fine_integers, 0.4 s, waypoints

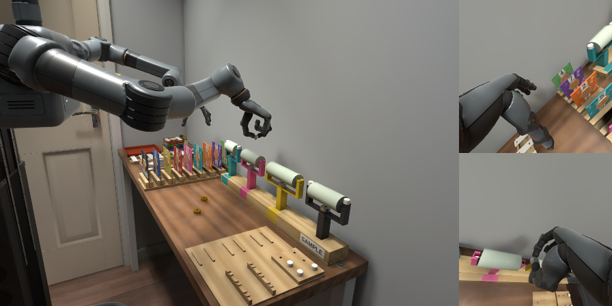R 686 -95 240, -1 0 -100, 98 -21 -1, 2, tips 17 32 107, 25 56 109, 6 45 63, -14 43 56. L 564 361 208, 0 0 -100, -100 -2 0, 96, tips 17 13 122, 29 -106 123, 6 -107 125, -18 -107 121. Base. Camera 325 -980 476, 28 92 -29, 96 -28 2
68556,-9450,23981,-24403,-19679,56,248,1655,3165,10723,2478,5636,10906,560,4490,6347,-1354,4252,5612,56424,36117,20776,22441,-21944,11,9600,1687,1264,12196,2906,-10598,12349,560,-10690,12459,-1799,-10702,12099,0,0,0

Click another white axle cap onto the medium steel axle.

68578,-684,19665,-23359,-20926,2,0,1825,3785,10434,2379,4843,10410,560,4492,6338,-1343,4256,5604,56430,36128,20802,22439,-21944,20,9600,1684,1264,12196,2906,-10598,12349,560,-10690,12459,-1799,-10703,12099,0,0,0
